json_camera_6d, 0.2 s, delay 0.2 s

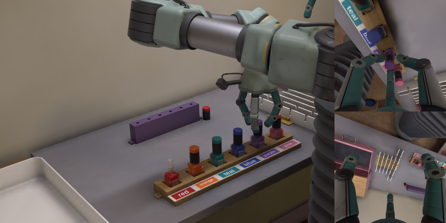R 434 -242 1247, 6 91 40, -91 22 -34, 142, tips 0 -82 147, 71 41 147, -71 41 147. L 223 28 1214, 6 91 41, -66 -27 70, 34, tips 0 25 147, 22 -12 146, -22 -12 147. Base. Camera 616, -6 -91 -41
{"right": {"position": [0.434, -0.242, 1.247], "rotation": [0.401, 0.348, -0.848, -0.914, 0.217, -0.343], "gripper": 0.142, "thumb": [0.000, -0.082, 0.147], "index": [0.071, 0.041, 0.147], "middle": [-0.071, 0.041, 0.147]}, "left": {"position": [0.223, 0.028, 1.214], "rotation": [-0.748, 0.314, -0.585, -0.661, -0.266, 0.702], "gripper": 0.034, "thumb": [0.000, 0.025, 0.147], "index": [0.022, -0.012, 0.146], "middle": [-0.022, -0.012, 0.147]}, "base": [0.000, 0.000, 0.000]}

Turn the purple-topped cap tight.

{"right": {"position": [0.434, -0.242, 1.247], "rotation": [0.401, 0.349, -0.847, -0.914, 0.218, -0.343], "gripper": 0.142, "thumb": [0.000, -0.082, 0.147], "index": [0.071, 0.041, 0.147], "middle": [-0.071, 0.041, 0.147]}, "left": {"position": [0.222, 0.029, 1.215], "rotation": [-0.750, 0.313, -0.582, -0.658, -0.268, 0.704], "gripper": 0.024, "thumb": [0.000, 0.019, 0.147], "index": [0.019, -0.010, 0.147], "middle": [-0.017, -0.010, 0.147]}, "base": [0.000, 0.000, 0.000]}
